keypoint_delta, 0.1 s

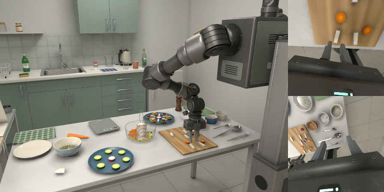R 591 293 1501, 0 100 0, 93 0 36, 60. L 273 595 1114, 0 100 0, 98 0 22, 25. Base. Camera 665, 0 29 96, 100 1 0

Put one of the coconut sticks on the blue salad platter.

R500500500 L499518500500499500500499499 B500500500
